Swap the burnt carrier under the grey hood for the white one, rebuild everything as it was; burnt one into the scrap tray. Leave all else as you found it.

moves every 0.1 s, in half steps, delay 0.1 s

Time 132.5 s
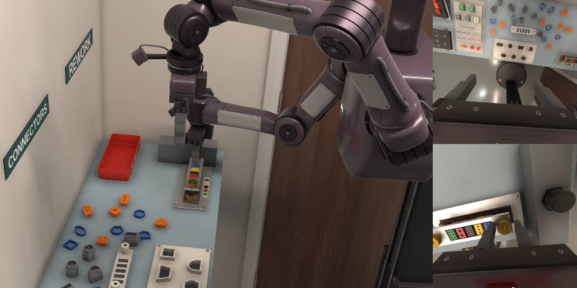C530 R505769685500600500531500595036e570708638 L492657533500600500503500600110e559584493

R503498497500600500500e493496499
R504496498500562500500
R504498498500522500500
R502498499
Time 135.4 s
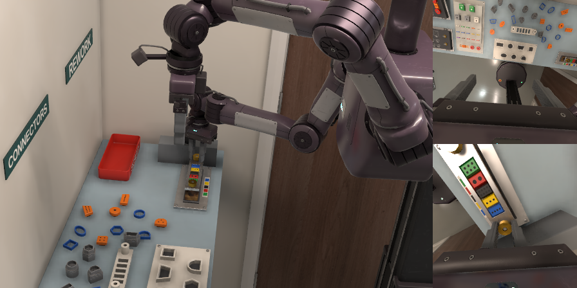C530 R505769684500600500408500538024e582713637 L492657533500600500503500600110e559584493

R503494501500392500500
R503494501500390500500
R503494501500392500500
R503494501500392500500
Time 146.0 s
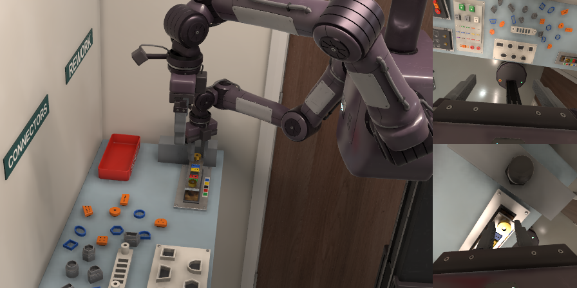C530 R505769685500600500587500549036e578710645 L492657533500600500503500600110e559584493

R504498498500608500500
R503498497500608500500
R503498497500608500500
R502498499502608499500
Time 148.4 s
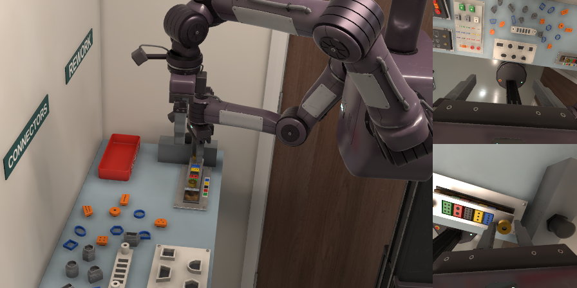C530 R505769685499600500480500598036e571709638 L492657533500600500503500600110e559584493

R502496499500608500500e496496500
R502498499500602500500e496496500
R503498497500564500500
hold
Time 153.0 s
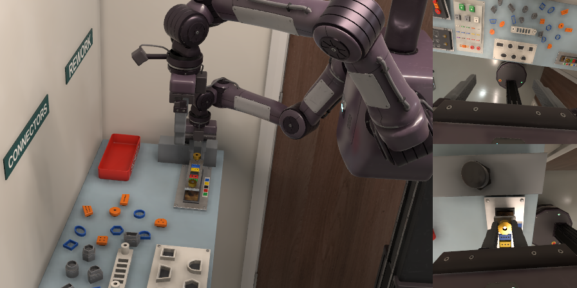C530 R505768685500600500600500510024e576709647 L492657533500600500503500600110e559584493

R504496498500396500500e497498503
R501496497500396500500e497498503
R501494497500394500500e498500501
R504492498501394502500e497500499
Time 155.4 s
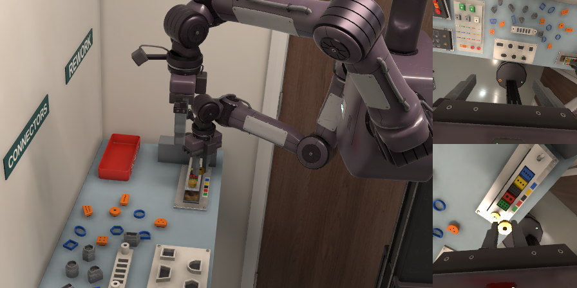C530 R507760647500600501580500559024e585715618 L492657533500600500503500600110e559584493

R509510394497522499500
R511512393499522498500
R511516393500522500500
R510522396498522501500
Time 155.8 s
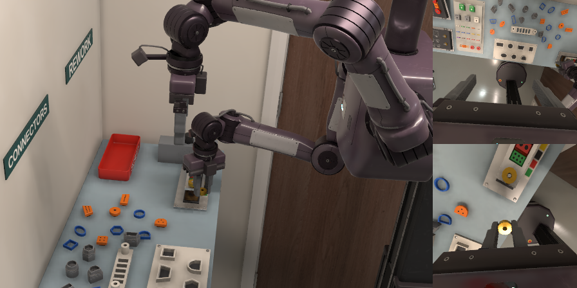C530 R509762623500600501589499545024e593716615 L492657533500600500503500600110e559584493

R510530402498522501500
R508540423500522500500
R506548447500520500500
R502554475498512501500
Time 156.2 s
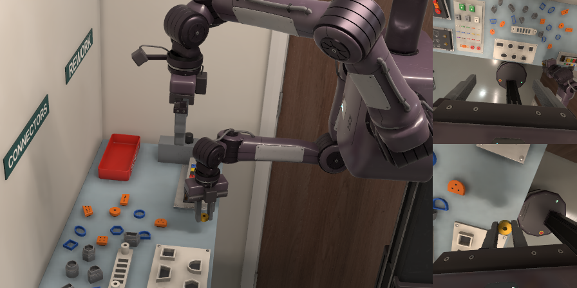C530 R511770604500600501595499530024e596717619 L492657532500600500503500600110e559584493

R501554493
R501544502
R502532504
R503522501
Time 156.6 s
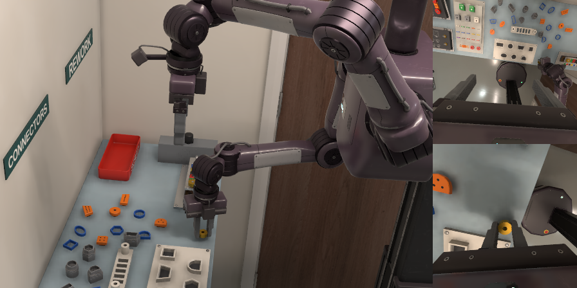C530 R511781602500600500596500526024e595717625 L492657533500600500503500600110e559584493

R502512499
R502504499
hold
hold
hold
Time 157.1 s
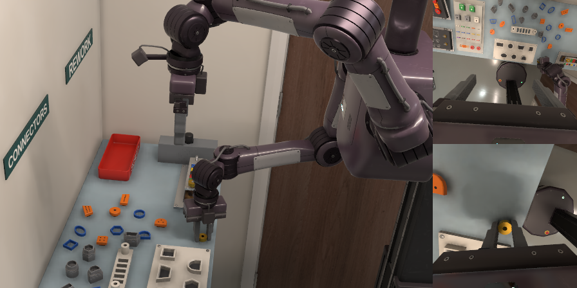C530 R511784602500600500596500526024e594717627 L492657533500600500503500600110e559584493

hold
R501500502
hold
hold
hold
R503500501500500500514
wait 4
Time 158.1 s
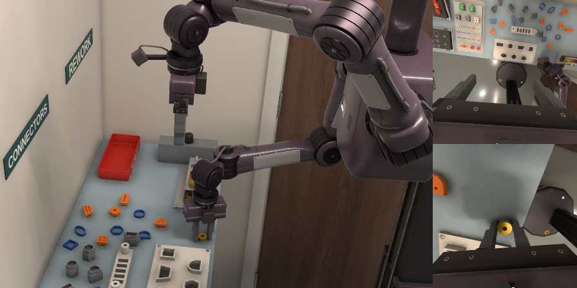C530 R510784602500600500596500526037e594717627 L492657532500600500503500600110e559584493

hold
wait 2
R503482501
R501464502
R502450499
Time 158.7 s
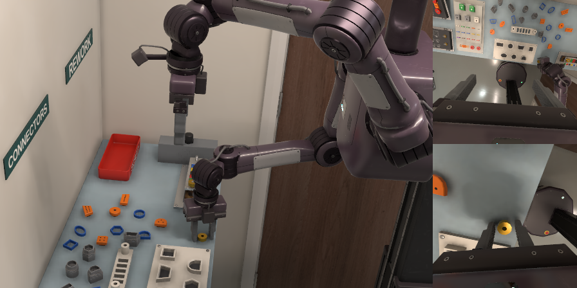C530 R510783602500600500596500526038e594717627 L492657533500600500503500600110e559584493

R503442501500502500500
R500440515500516500500
R495446535500532500500
R488454564500538500500
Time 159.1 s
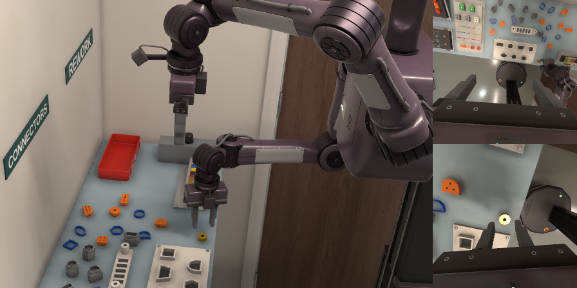C530 R510771603500600500598500521038e596717620 L492657532500600500503500600110e559584493

R485462591500538500500
R482474606500538500500
R481484608502538499500
R481492608502538499500
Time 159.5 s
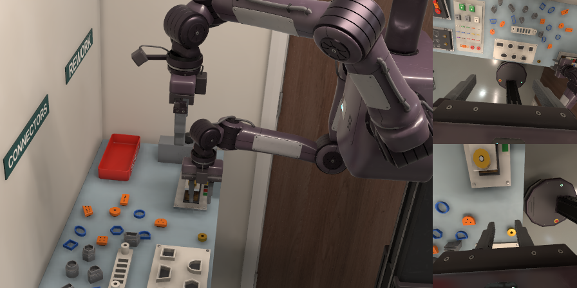C530 R507763622500600499600500492038e595717618 L492657532500600500503500600110e559584493

R481500604500538500500
R484508585501538502500
R490510563503534501500
R497506534503522501500
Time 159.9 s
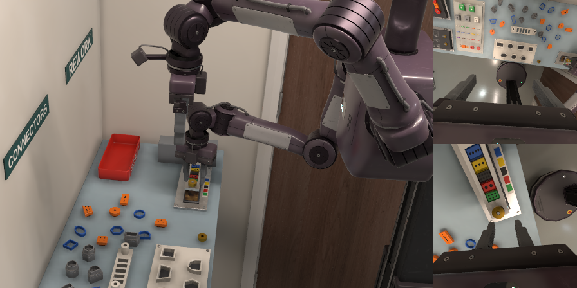C530 R503763644500600499593500463038e589716623 L492657533500600500503500600110e559584493

hold
R501500497500500500500
R501498497
hold
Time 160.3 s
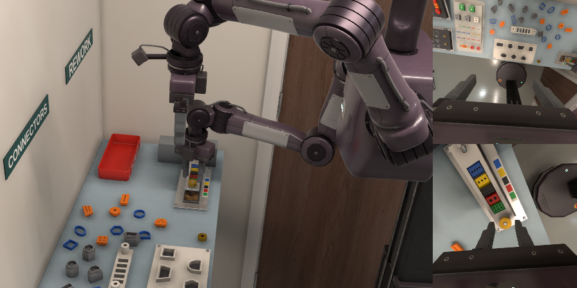C530 R502764648500600500589500454038e588716625 L492657533500600500503500600110e559584493

hold
hold
R504514498
R504528498
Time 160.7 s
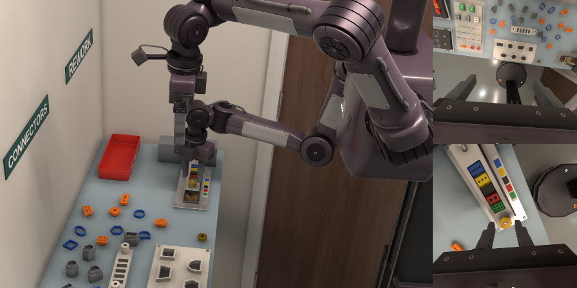C530 R502764648500600500589500455038e588716625 L492657533500600500503500600110e559584493

R504526498
R502516499500508500500
R502508499501544502500
R502500499499582503500
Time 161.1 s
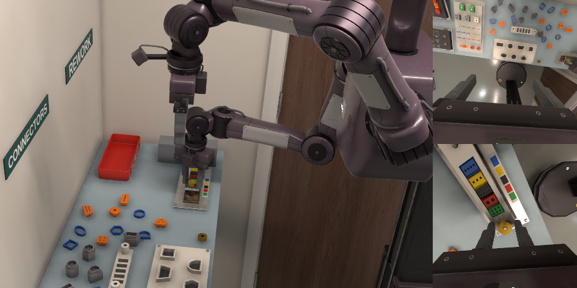C530 R502770648500600500586500448038e589716627 L492657533500600500503500600110e559584493

R504498498499598503500
R504498498501602502500
R502498499500602500500
R500498500498600501500
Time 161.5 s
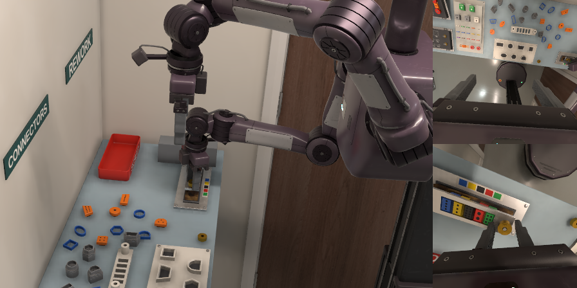C530 R502770648499600501527501404038e591717627 L492657533500600500503500600110e559584493

R500498500498600501500
R503498501500602500500
R504500498500602500500
R502498499500602500500
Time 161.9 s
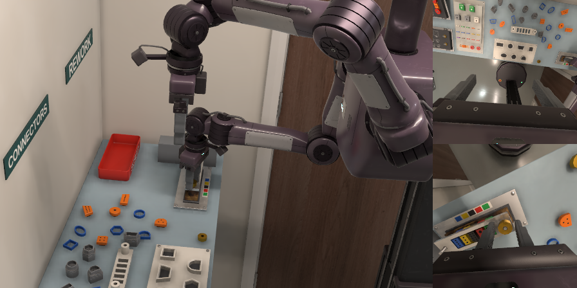C530 R502770648499600501451500413038e591717628 L492657533500600500503500600110e559584493

R502498499500600500500
R502498499498600501500
R502498499498602501500
R502498499499602498500
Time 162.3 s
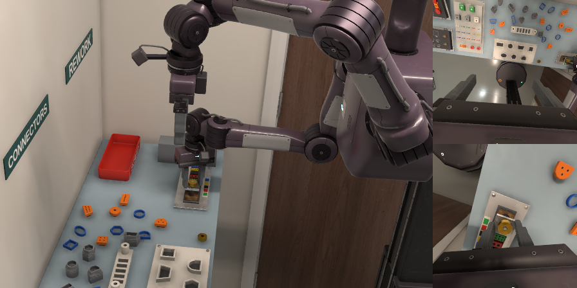C530 R502770648499600500404499473038e589716629 L492657533500600500503500600110e559584493

R503498501499600498500
R502498499500600500500
R504500498500602500500
R502498499500602500500
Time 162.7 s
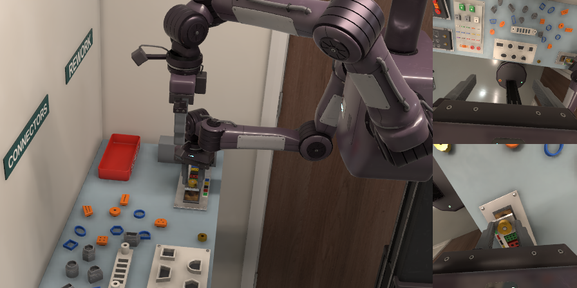C530 R502770648500600500412500548038e585715631 L492657533500600500503500600110e559584493

R503498501500600500500
R502498499500602500500e481494497
R502498499500602500500e492498497
R503498501500602500500e497498497
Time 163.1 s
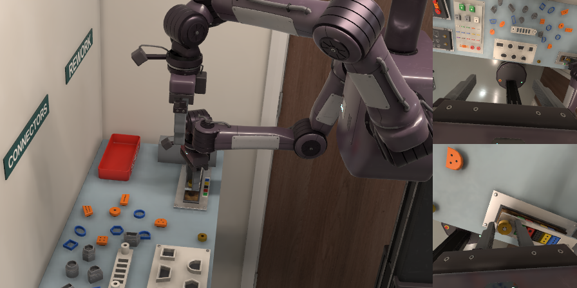C530 R502770648500600500472500596038e581714631 L492657533500600500503500600110e559584493

R504498500500602500500e495498498
R504498498500594500462e495498498
R502498499500558500500
R502498499500520500500
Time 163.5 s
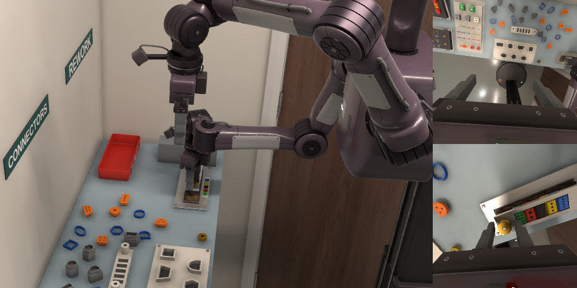C530 R502770648500600500542500591038e581714631 L492657533500600500503500600110e559584493

hold
hold
hold
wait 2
R503498501500456500500
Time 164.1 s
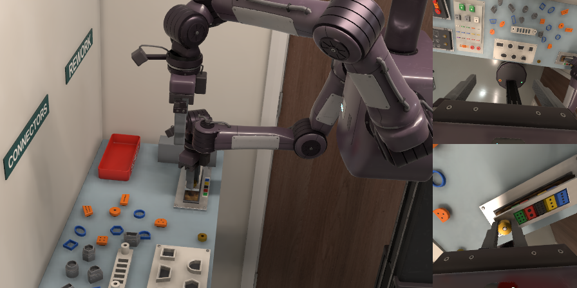C530 R502770648500600500545500589024e581714631 L492657533500600500503500600110e559584493

R503498501500410500500
R503498501501396502500
R503498501501394502500
R503498501500394500500
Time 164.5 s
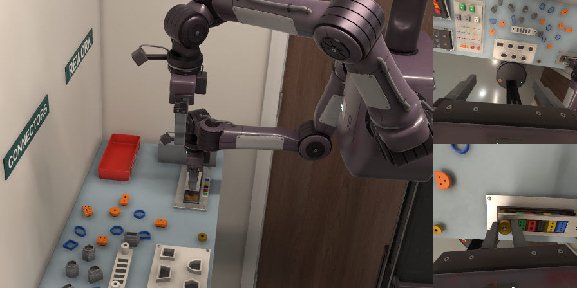C530 R502770648500600500484500599024e584715631 L492657533500600500503500600110e559584493

R503498501500394500500
R503498501501394502500
R503498501501394502500
R502498499500394500500
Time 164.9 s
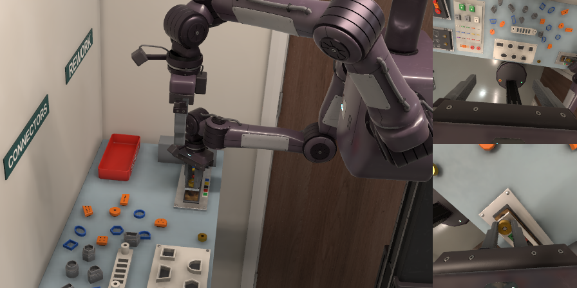C530 R502770648500600500418500557024e588716630 L492657533500600500503500600110e559584493

R502498499500394500500
R503498501501394502500
R503498501501396502500
R503498501501396502500
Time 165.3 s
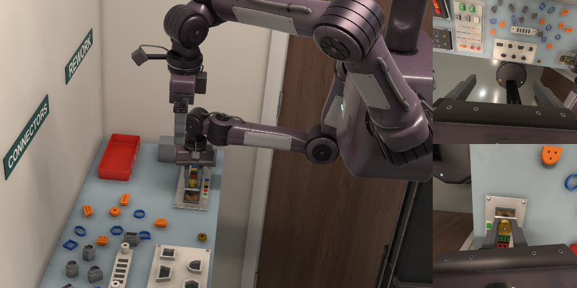C530 R502770648500600500402500480024e590716628 L492657533500600500503500600110e559584493

R503498501502396504500
R503498501502396504500
R503498501502396504500
R503498501502396504500
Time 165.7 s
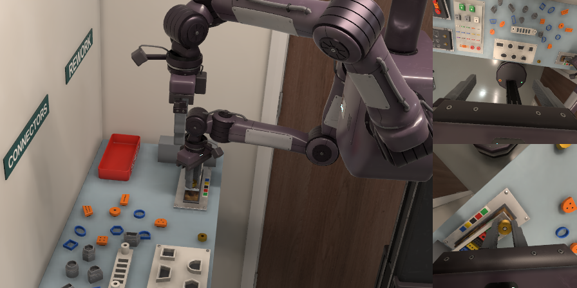C530 R502770648499600500447500415024e591717627 L492657533500600500503500600110e559584493

R503498501502396504500
R503498501501396502500
R503498501503396501500
R503498501503396501500e473494507
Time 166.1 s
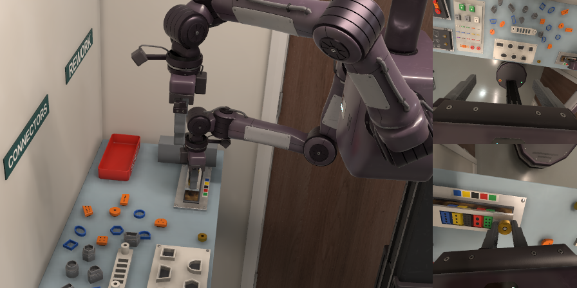C530 R502770648498600499524500403024e590716626 L492657533500600500503500600110e559584493

R503498501503396501500
R503498501504396500500
R503498501504396500500
R503498501504396500500
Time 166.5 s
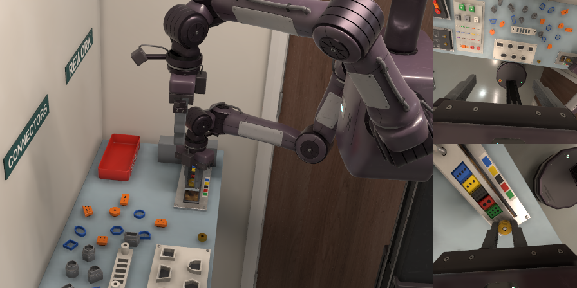C530 R502770648499600498586500450024e585715627 L492657533500600500503500600110e559584493

R503498501504396500500
R503498501504396498500e486494513
R503498501502396499500e498498510
R503498501503396501500e499500507
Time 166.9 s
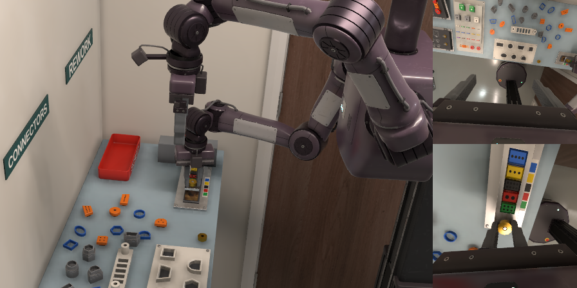C530 R502770648500600499596500527024e581714628 L492657533500600500503500600110e559584493

R503498501503396501500e496500506
R503498501500396500500e498498505
R503498501500394500500e499498507
R503498501501394502500e496498506
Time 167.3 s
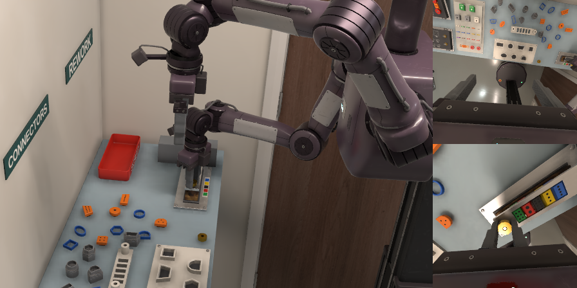C530 R502769648500600500547500588024e581714628 L492657533500600500503500600110e559584493

R503498501501402502512e494498507
R503498501500440500500
hold
hold
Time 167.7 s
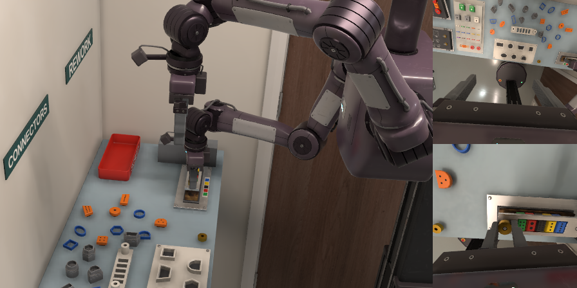C530 R502769648500600500492500600026e580714628 L492657533500600500503500600110e559584493

hold
hold
R501496497501508502500
R501496497501546502500
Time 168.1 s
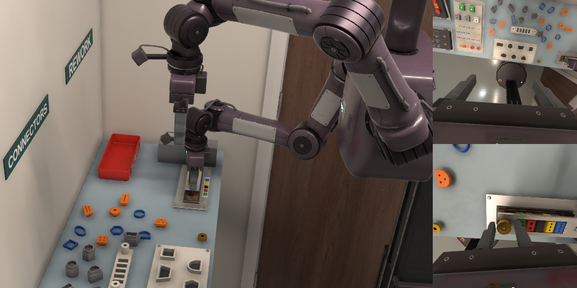C530 R502770648500600500493500600036e580714629 L492657533500600500503500600110e559584493

R504498498500588500500
R504498498500606500500
R502498499500608500500
R502498499500608500500
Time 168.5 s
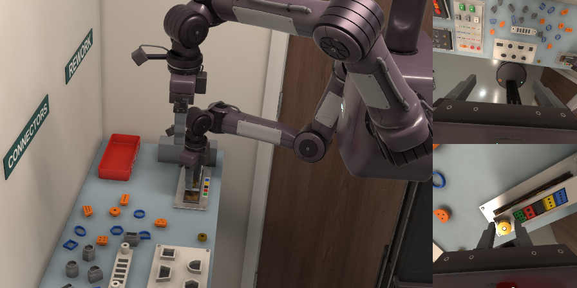C530 R502769648500600500564500577036e585715627 L492657533500600500503500600110e559584493

R502498499500608500500
R502500499500608500500
R501498497501608502500
R504498498500608500500
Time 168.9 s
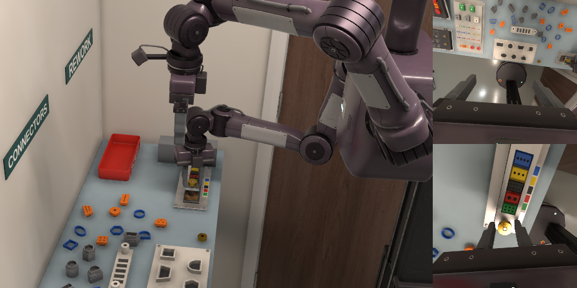C530 R502769648500600500599500514036e588716627 L492657533500600500503500600110e559584493

R502498499500608500500
R502498499500608500500
R503500501500608500500
R503498501501608502500
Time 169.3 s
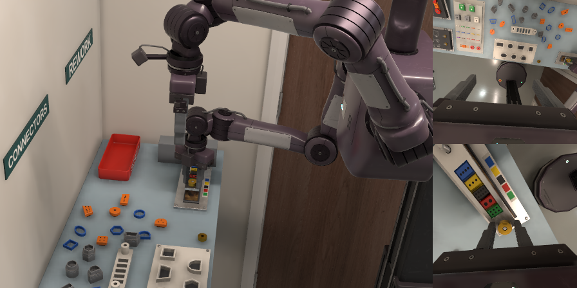C530 R502769648500600500577500436036e590716627 L492657533500600500503500600110e559584493

R502498499501608502500
R502498499501608502500
R503498501501608502500
R502498499499608503500
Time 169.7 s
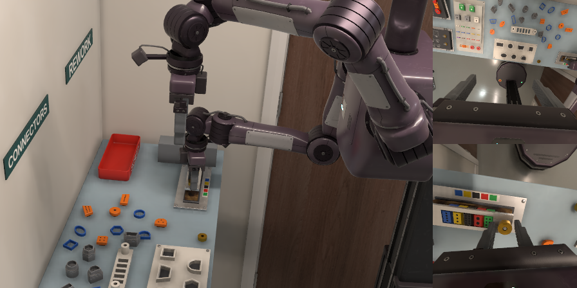C530 R502769648499600501505501400036e592717628 L492657533500600500503500600110e559584493

R502500499499610503500
R502500499499608503500
R502498499498608501500
R502498499498608501500e467492510
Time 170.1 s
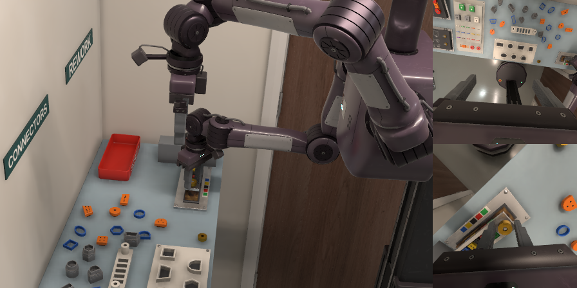C530 R502770648498600501429499430036e591716629 L492657533500600500503500600110e559584493

R503498501498608501500
R502498499497610499500
R502498499497608499500
R502498499497608499500
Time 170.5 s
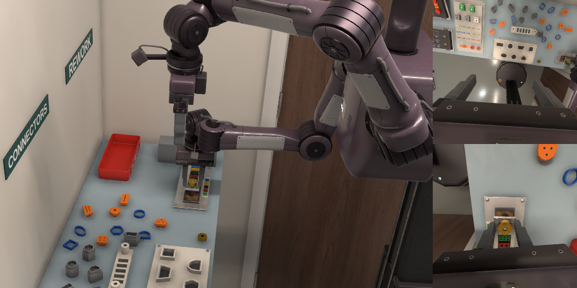C530 R502769648499600501401499517036e583715631 L492657533500600500503500600110e559584493

R503498501497608499500e480494500
R503498501499608498500e493496499
R504498500500608500500e495498498
R504498498500610500500e494500496
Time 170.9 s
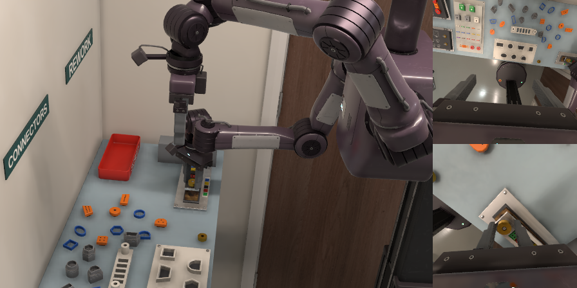C530 R502769648500600500437500578036e582714632 L492657533500600500503500600110e559584493

R501498497500602500464e497500497
R502498499500562500500
R502498499501522502500
hold
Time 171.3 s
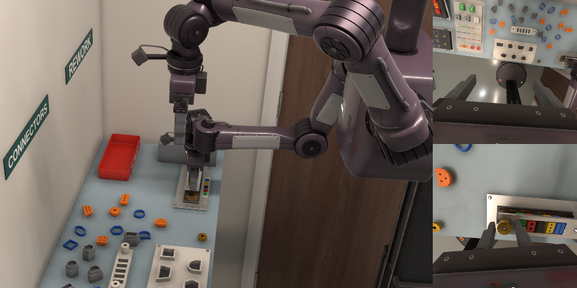C530 R502770648500600500492500600029e582714632 L492657533500600500503500600110e559584493

hold
hold
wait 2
R503498501500452500500
R503496501500406500500
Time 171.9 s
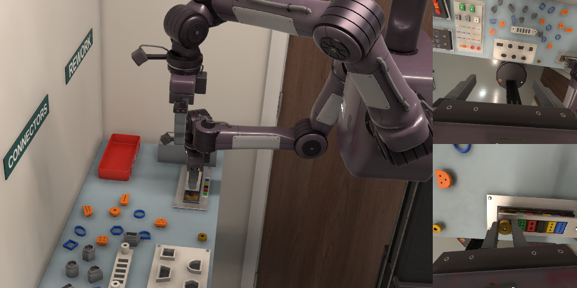C530 R502770648500600500487500599024e582714631 L492657533500600500503500600110e559584493

R503496501500392500500
R503496501500390500500
R503496501500390500500
R503498501500390500500
